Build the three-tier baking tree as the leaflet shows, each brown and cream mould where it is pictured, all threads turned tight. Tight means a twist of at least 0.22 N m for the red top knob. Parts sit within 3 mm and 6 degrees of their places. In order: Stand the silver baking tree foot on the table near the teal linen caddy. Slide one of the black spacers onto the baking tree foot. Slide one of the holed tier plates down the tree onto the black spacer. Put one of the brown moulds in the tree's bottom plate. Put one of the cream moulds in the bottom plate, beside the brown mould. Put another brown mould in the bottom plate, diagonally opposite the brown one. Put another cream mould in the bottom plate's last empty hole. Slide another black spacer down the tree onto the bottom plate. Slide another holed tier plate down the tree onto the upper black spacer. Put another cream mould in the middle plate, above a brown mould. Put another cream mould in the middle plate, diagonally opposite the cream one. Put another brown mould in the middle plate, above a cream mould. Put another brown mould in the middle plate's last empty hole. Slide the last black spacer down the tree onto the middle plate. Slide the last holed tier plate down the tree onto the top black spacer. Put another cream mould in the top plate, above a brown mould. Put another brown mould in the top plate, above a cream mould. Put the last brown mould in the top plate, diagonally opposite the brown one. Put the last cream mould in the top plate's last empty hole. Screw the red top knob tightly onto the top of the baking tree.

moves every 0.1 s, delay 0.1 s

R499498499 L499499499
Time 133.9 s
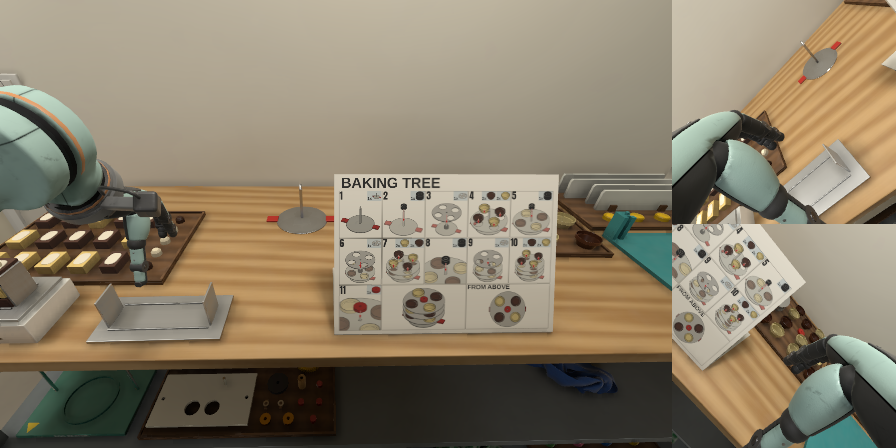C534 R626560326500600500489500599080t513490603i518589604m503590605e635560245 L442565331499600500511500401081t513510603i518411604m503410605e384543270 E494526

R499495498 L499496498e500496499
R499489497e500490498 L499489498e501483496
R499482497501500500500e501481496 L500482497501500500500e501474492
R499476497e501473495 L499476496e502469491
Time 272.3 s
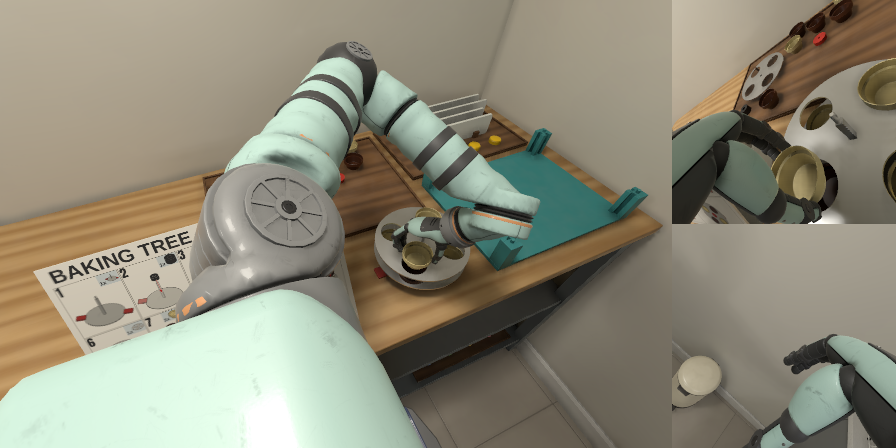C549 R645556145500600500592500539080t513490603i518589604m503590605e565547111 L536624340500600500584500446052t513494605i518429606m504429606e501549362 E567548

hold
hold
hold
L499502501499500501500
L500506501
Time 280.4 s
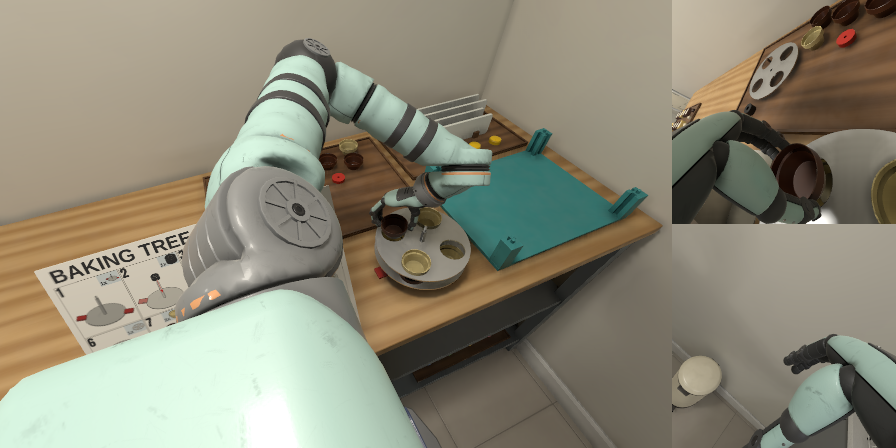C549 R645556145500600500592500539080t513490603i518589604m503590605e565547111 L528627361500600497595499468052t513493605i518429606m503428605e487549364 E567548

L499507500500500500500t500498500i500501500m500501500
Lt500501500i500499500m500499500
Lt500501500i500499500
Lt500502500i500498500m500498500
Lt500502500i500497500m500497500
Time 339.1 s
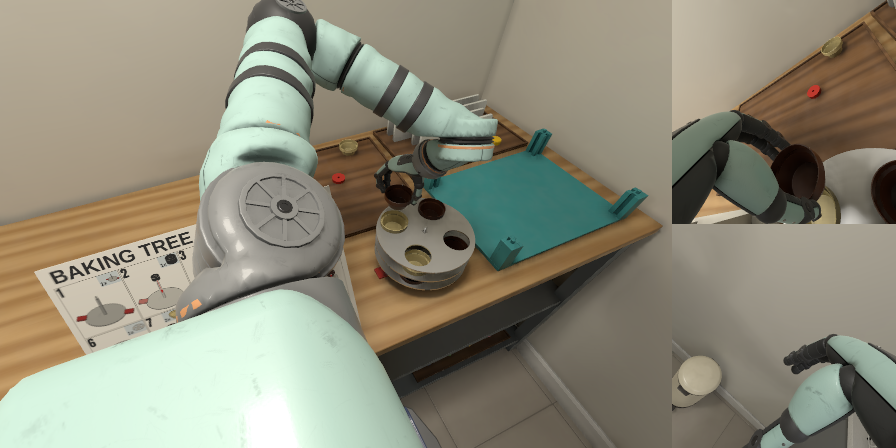C549 R645556145500600500592500539080t513490603i518589604m503590605e565547111 L530610364501600501576500435052t513494605i518429605m503429605e481536363 E567548

L513497449499499500500
L512506455
L509515464e533513498
L505517479e523510497
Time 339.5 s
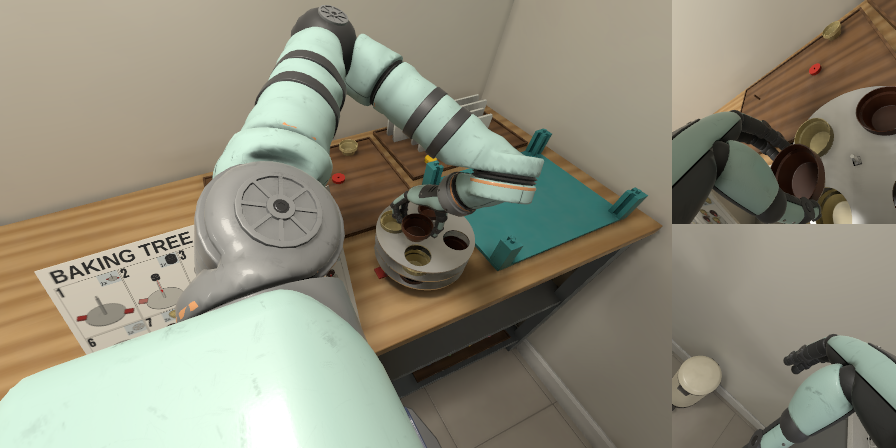C549 R645556145500600500592500539080t513490603i518589604m503590605e565547111 L536611344500600501577500436052t513494605i518429605m503429605e494539363 E567548

L501514492
L499508498
hold
L498499500
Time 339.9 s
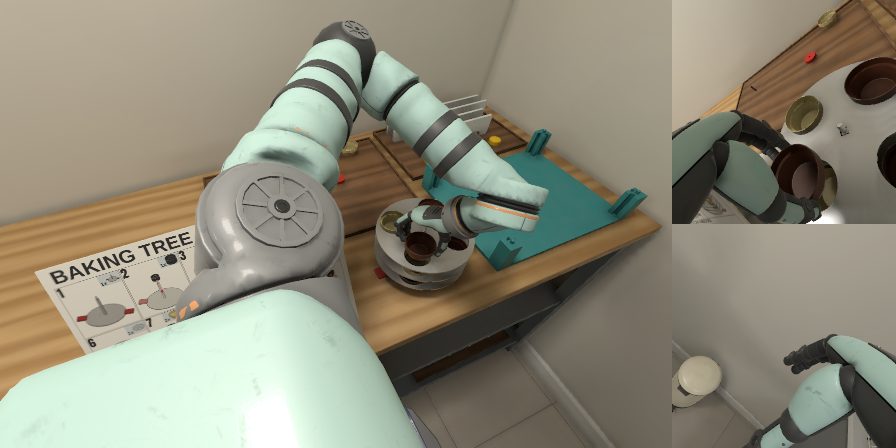C549 R645557145500600500592500539080t513490603i518589604m503590605e565547111 L537616340500600500577500436052t513494605i518429605m503429605e501543362 E567548

hold
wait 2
L499499501
hold
hold
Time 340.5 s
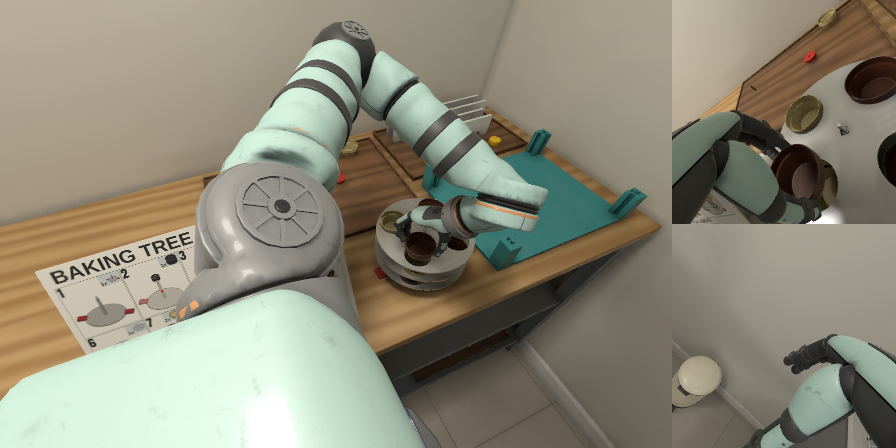C549 R645557145500600500592500539080t513490603i518589604m503590605e565547111 L537616340500600500577500436052t513494605i518429605m503429605e500543362 E567548

hold
L499501500500500499500
L499505500501500498500
L499509499
L499511499501500499500
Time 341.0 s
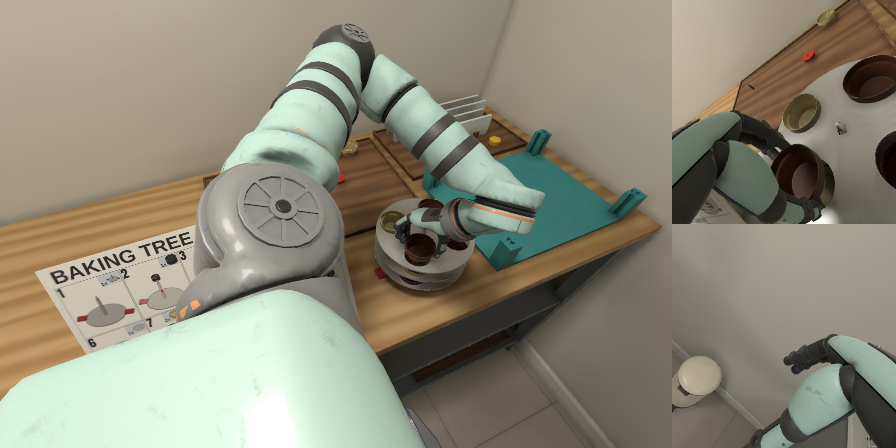C549 R645557145500600500592500539080t513490603i518589604m503590605e565547111 L537618340502600501577499436052t513494605i518429605m503429605e500544362 E567548

L498510500
L498507501t500495500i499504500m501502500
L499503501t500498500i500501500m500501500
L499500500t500501500i500499500m500499500
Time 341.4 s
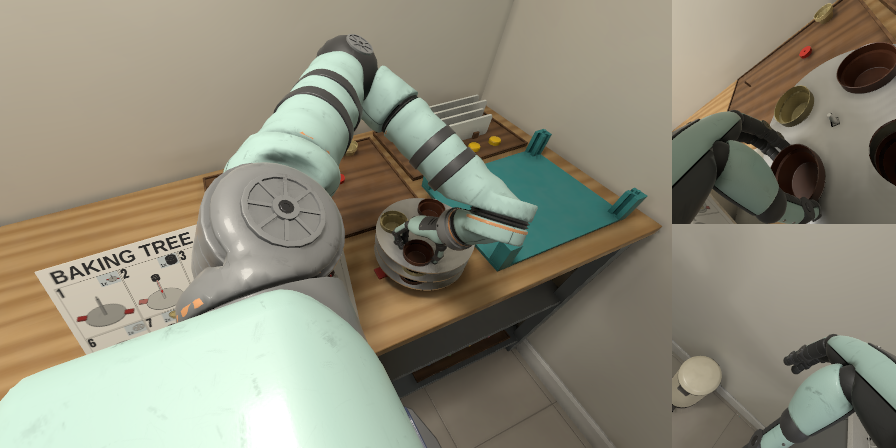C549 R645557145500600500592500539080t513490603i518589604m503590605e565547111 L537623340502600502577500436053t513494605i518429605m503429605e501547362 E567548

Lt500501500i500499500
Lt500502500i500498500m500498500
Lt500502500i500497500m500497500
Lt500504500i500496500m500496500
Lt500502500
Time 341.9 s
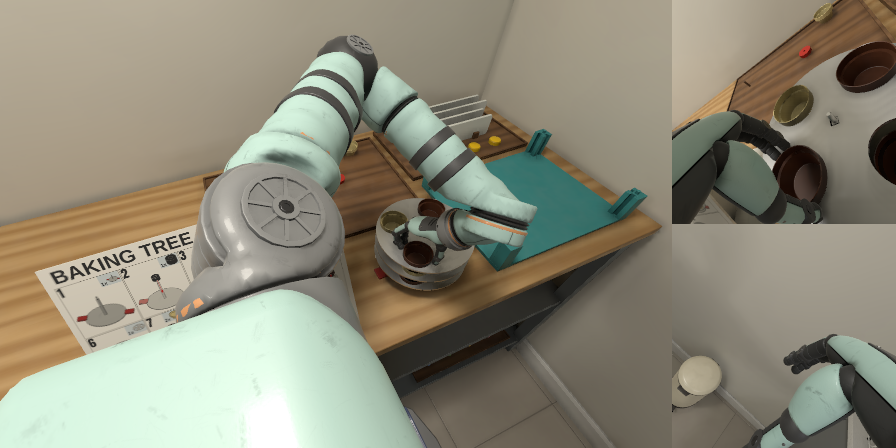C549 R645557145500600500592500539080t513490603i518589604m503590605e565547111 L537623340502600502577499436057t513496605i518426605m503426605e502547362 E567548

Li500498500m500498500
hold
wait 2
L499493500
L498485502
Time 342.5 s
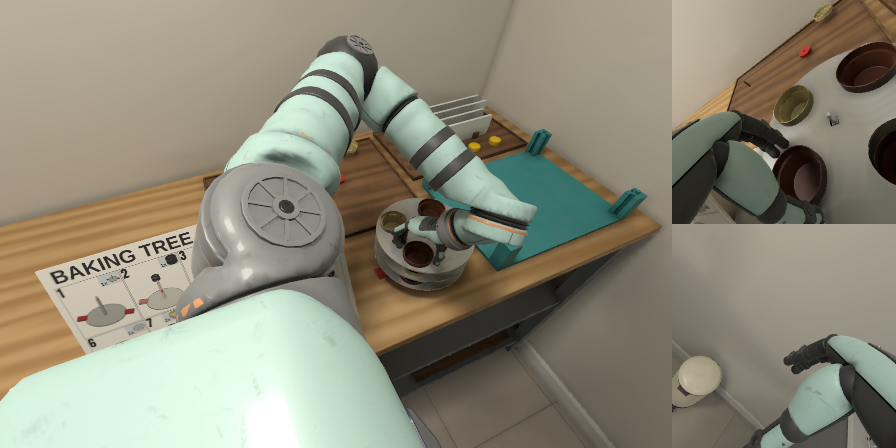C549 R645557145500600500592500539080t513490603i518589604m503590605e565547111 L537622340502600502577499436062t513498605i518423605m503423605e502547362 E567548

L493477510500501500500
L487473520500502500500t500503500i500497500m500497500
L479482532500503500500
L474494541500503500500
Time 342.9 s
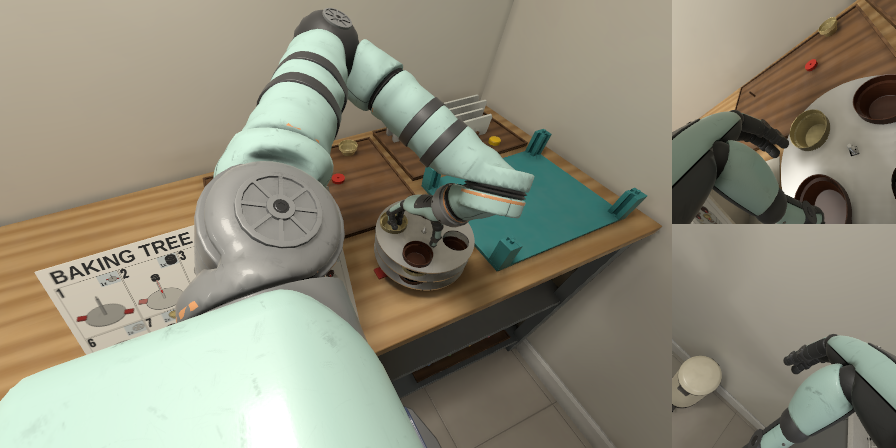C549 R645557145500600500592500539080t513490603i518589604m503590605e564547111 L533613346503600502575499434065t513499605i518422606m503422605e495540363 E567548

L472503545500504501500
L472509545500504501500
L473511545500504500500
L473511544500504500500
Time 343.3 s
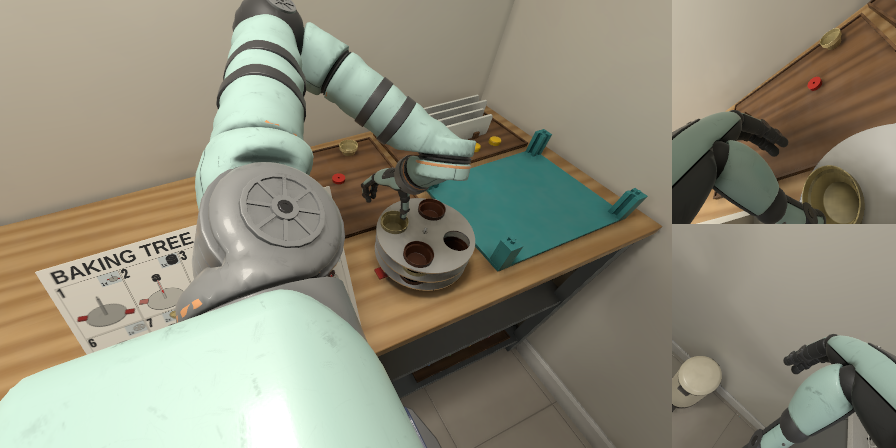C549 R645556145500600500592500539080t513490603i518589604m503590605e565547111 L522615365502600500571499430068t513501605i518420606m503420605e478535362 E567548

L473511544501504500500
L473511544501505500500
L473511544501505500500
L473511544501504500500
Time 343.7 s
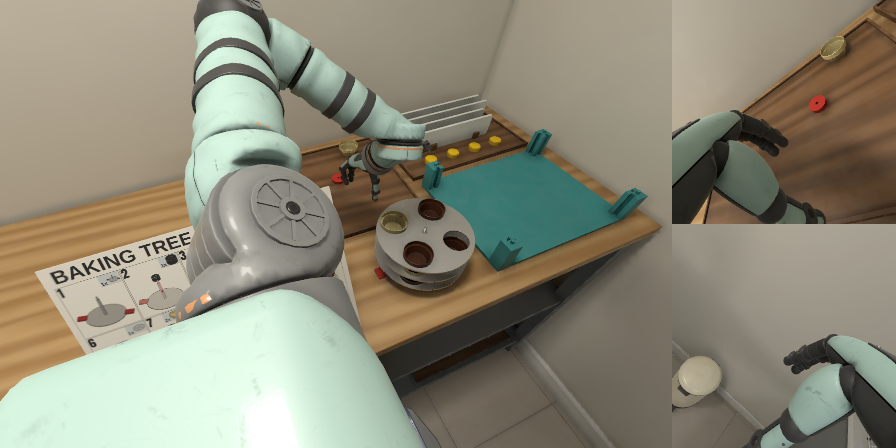C549 R645557145500600500592500539080t513490603i518589604m503590605e565547111 L510621385501600500566499425068t513501605i518420606m503420605e467533360 E567548

L472511544500504500500
L473511544500504500500
L473511544501504500500
L473511544501505500500
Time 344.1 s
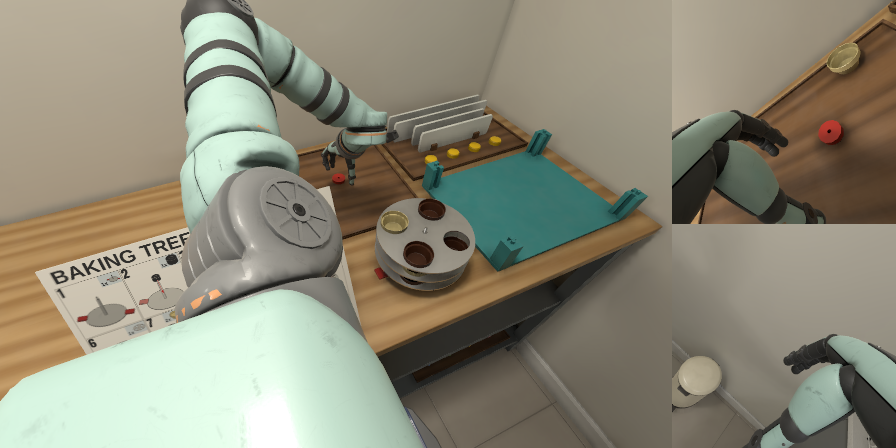C549 R645556145500600500592500539080t513490603i518589604m503590605e565547111 L498626404501600499562499422068t513501605i518420606m503420605e463533359 E567548

L473511544501505500500
L474512544501504500500
L474512544501504500500
L474512543501504500500
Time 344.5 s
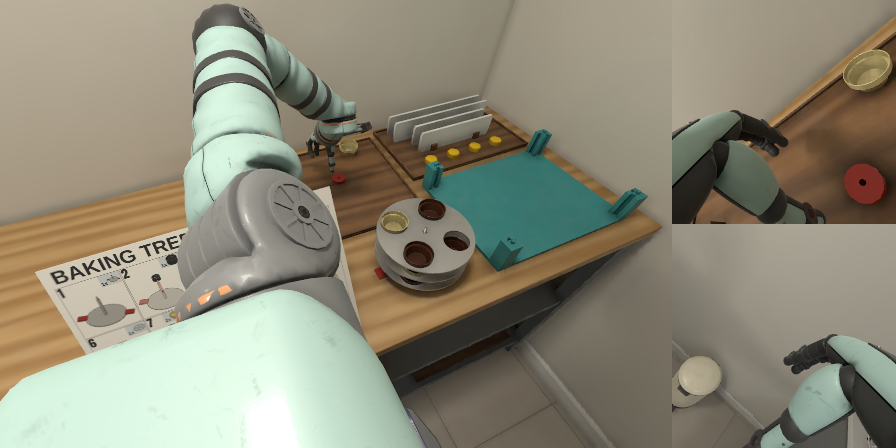C549 R645556145500600500592500539080t513490603i518589604m503590605e565547111 L486632424500600499557499418068t513501605i518420606m503420605e465537360 E567548

L476510540501504500500
L479509535501504500500
L485506525
L491504515501501500500
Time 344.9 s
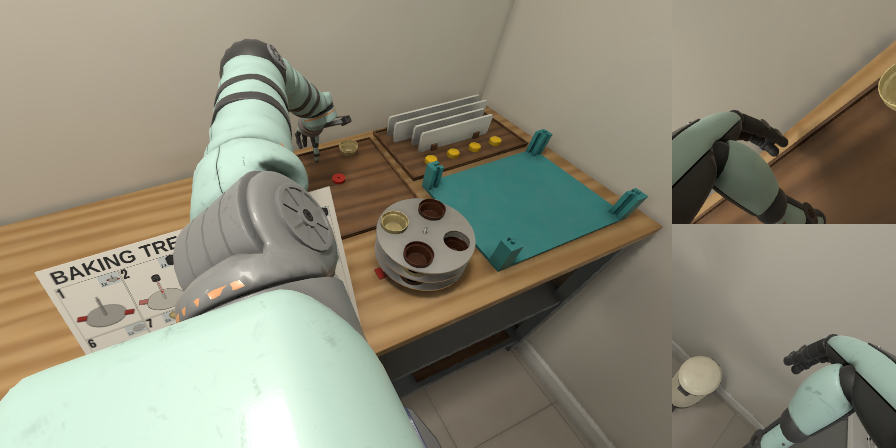C549 R645556145500600500592500539080t513490603i518589604m503590605e565547111 L476636440500600499552499414068t513501605i518420606m503420605e469548362 E567548

L496502507
hold
hold
hold
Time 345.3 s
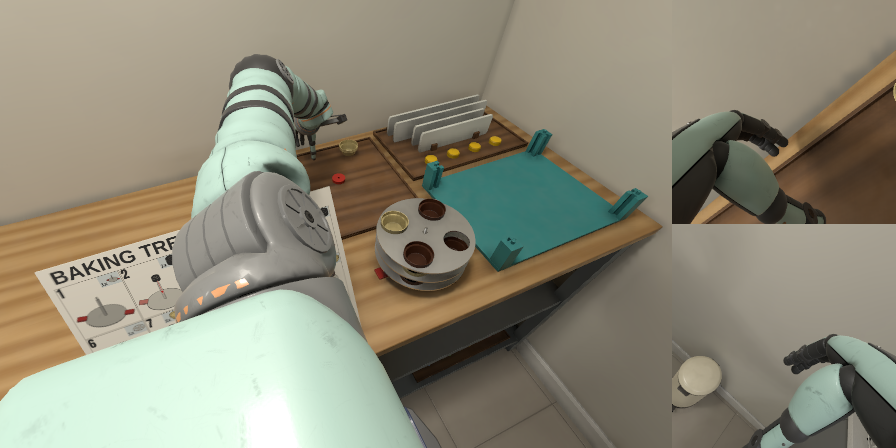C549 R645556145500600500592500539080t513490603i518589604m503590605e565547111 L475637443500600500551500414068t513501605i518420606m503420605e471553363 E567548

hold
hold
L500498498
hold
hold
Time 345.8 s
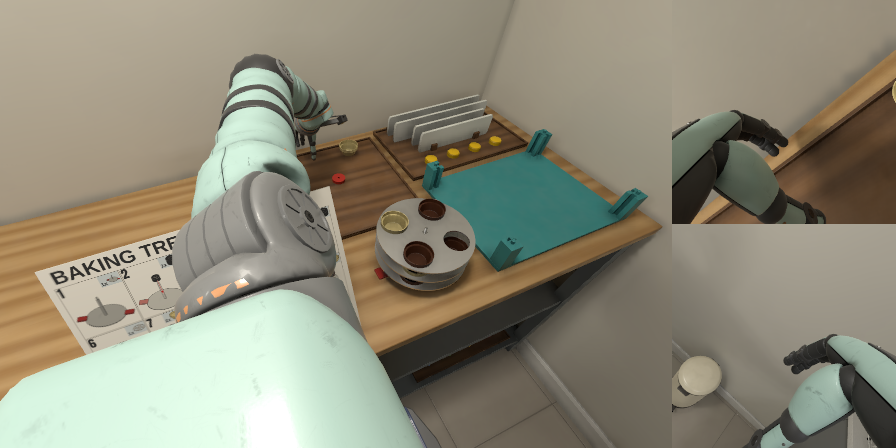C549 R645556145500600500592500539080t513490603i518589604m503590605e565547111 L475637443500600500551500414068t513501605i518420606m503420605e471552363 E567548

hold
B504500500
B516500500
B530500500
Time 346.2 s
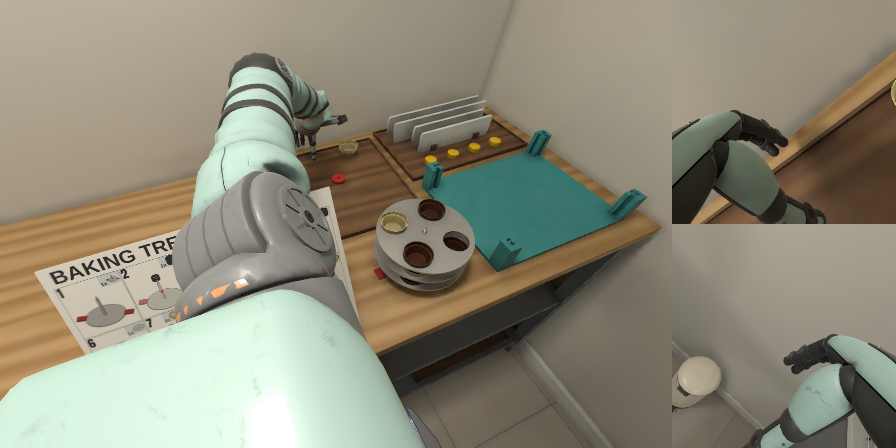C549 R646556145501600500592499539080t513490603i518589604m503590605e566547111 L475637443500600500551500414068t513501605i518420606m503420605e472552363 E567548

B543500500
B551500500
L506501503 B553500501
B549500501
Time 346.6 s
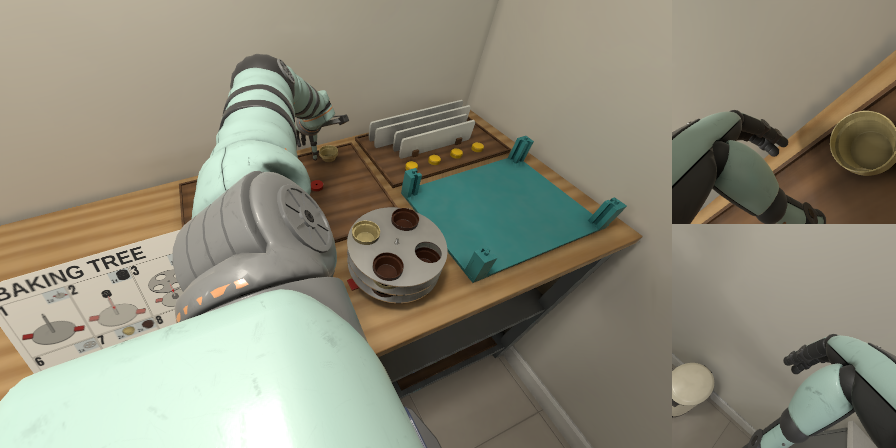C549 R646557146500600500592500539080t513490603i518589604m503590605e563547110 L476637443500600500551500414068t513501605i518420606m503420605e469553362 E567548

B539500500
B524500500
hold
hold
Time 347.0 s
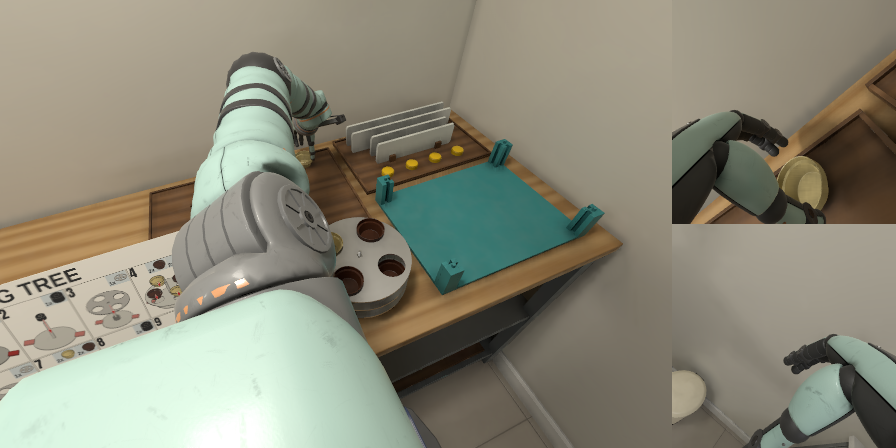C550 R644557145500600500592500539080t513490603i518589604m503590605e561548109 L472638442499600500552500414068t513501605i518420606m503420605e467552361 E567548

hold
hold
hold
hold
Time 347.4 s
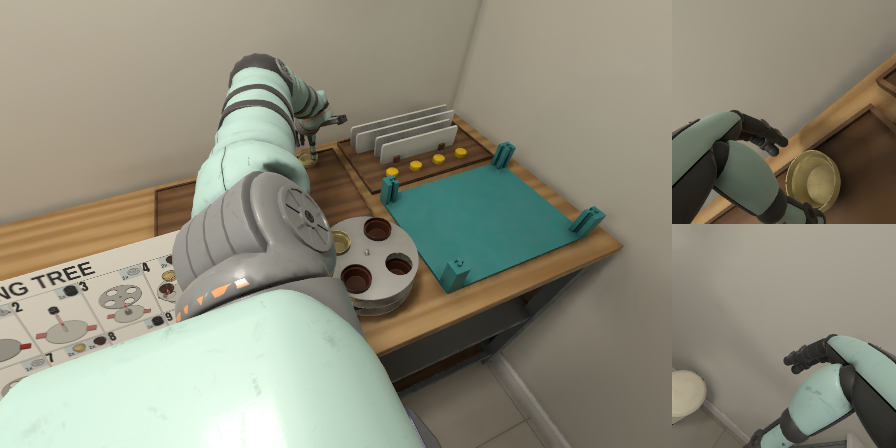C549 R646556145500600500592499539080t513490603i518589604m503590605e567547112 L475637443500600500551500414068t513501605i518420606m503420605e473553363 E567548

hold
hold
hold
hold
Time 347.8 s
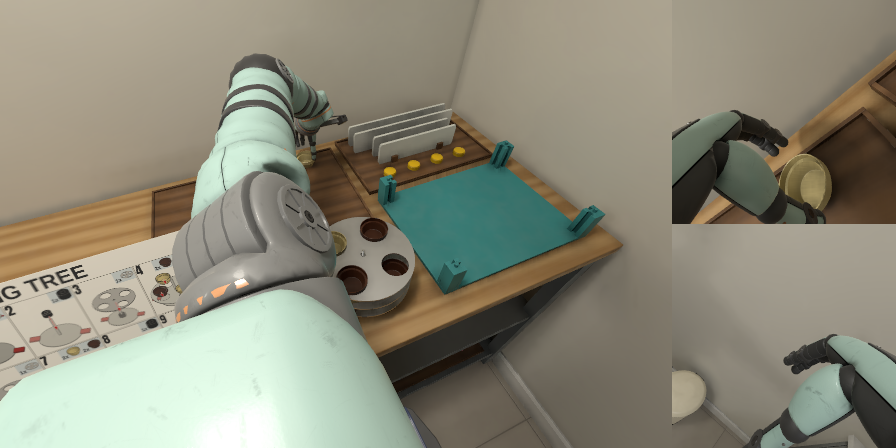C549 R645556145500600500592500539080t513490603i518589604m503590605e565547111 L474637443500600500551500414068t513501605i518420606m503420605e471553362 E567548

L497503499
L496509499t500498500i500502500m500503500
L497511499t500495500i500504500m500505500
L498510500i500504500
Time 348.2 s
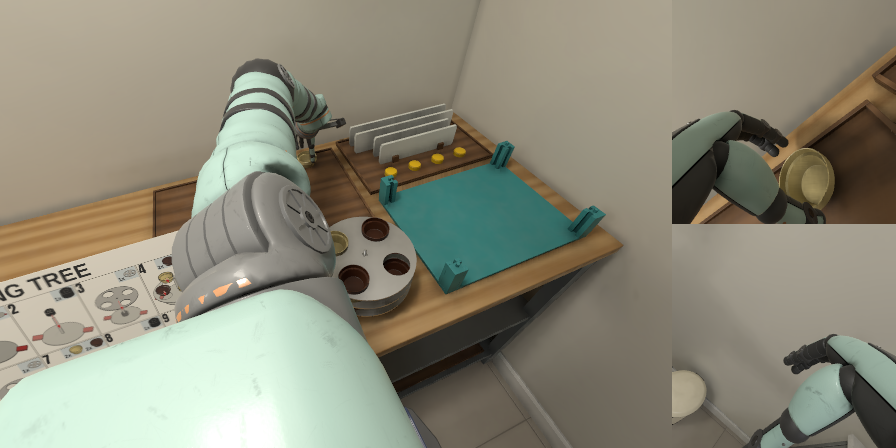C549 R645556145500600500592500539080t513490603i518589604m503590605e565547111 L473640443500600500551500414066t513500605i518421606m503422605e472554363 E567548

L499505500t500496500i500504500m500505500
L499501499t500495500i500504500m500505500
Li500504500m500505500
Lt500496500i500504500m500505500
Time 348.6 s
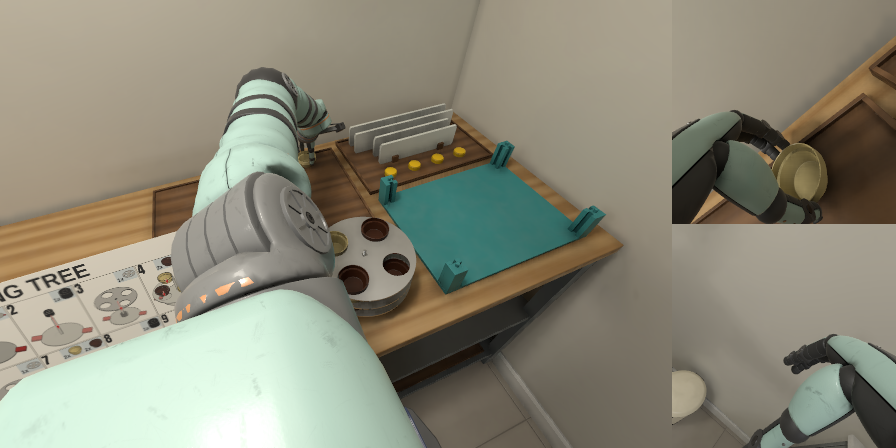C549 R645556145500600500592500539080t513490603i518589604m503590605e565547111 L473643443500600500551500414054t513494605i518427605m503428605e472557363 E567548

Lt500501500i500505500m501500500
Lt500497500i500501500m501500500
L499497500t500492500i500502500m500501500
L499491499t500491500m500502500
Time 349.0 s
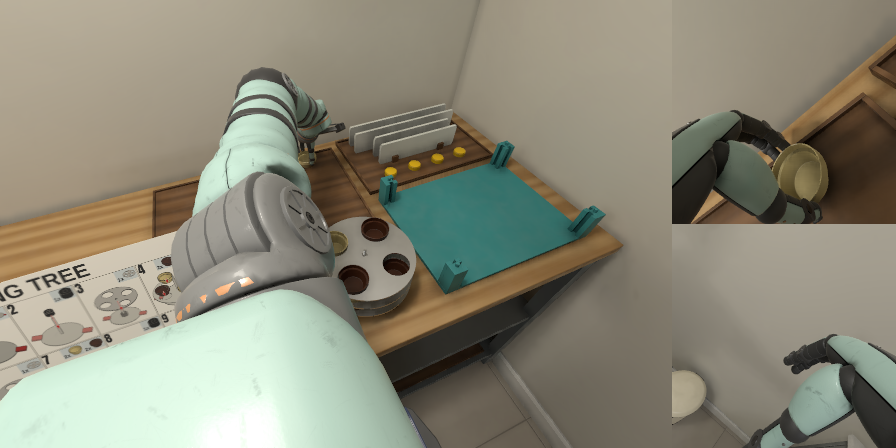C549 R645556145500600500592500539080t513490603i518589604m503590605e565547111 L473643443500600500551500414053t513495605i518429605m504429605e472557363 E567548

L500484498i499504500m500503500
L503473491500499500500
L508464482500498500500
L513464470500496500500m500504499
